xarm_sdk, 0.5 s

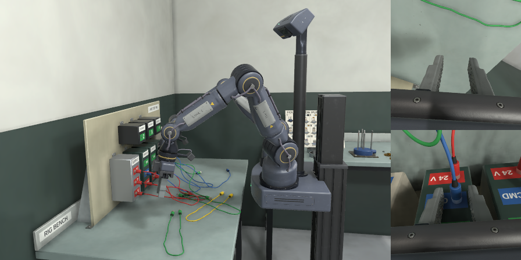R 655 -139 128, 36 0 -93, 0 100 0, 34. L 488 427 163, 20 9 -98, -42 91 0, 34. Base. Camera 137 1500 574, 20 -97 -16, -98 -20 -2
right.set_servo_cartesian([654.8, -139.0, 127.7, 179.9, 21.1, -179.9])
right.set_gripper_position(260)
left.set_servo_cartesian([487.5, 426.9, 163.3, -179.8, 12.4, -155.3])
left.set_gripper_position(264)
base.move(0.0, 0.0, 0.0)

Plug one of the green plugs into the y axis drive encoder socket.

right.set_servo_cartesian([589.5, -124.4, 181.3, 179.9, 20.7, -165.2])
left.set_servo_cartesian([487.2, 426.9, 163.5, -179.9, 12.4, -155.3])
base.move(0.2, 0.0, 0.0)
